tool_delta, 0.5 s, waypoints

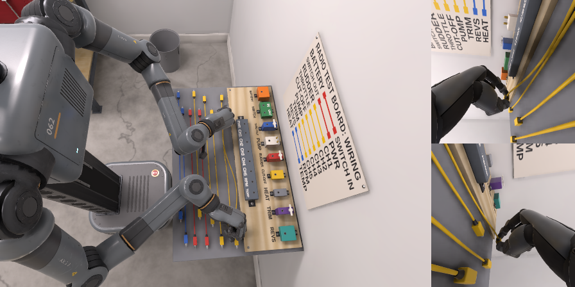R 105 811 15, 17 65 -74, 95 -30 -5, 0, tips 17 35 124, 24 57 125, 6 45 63, -14 43 56. L 71 808 461, 3 65 76, -94 27 -20, 0, tips 16 -34 123, 24 -56 124, 6 -45 63, -13 -42 57. Base. Camera 850, 5 92 38, 100 -5 0

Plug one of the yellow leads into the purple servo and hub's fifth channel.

R474514471509527502500t502514495i499487495m500500500r500500500 L475486463492528498500t504487496i499510496m500500500r500500500 B500500500
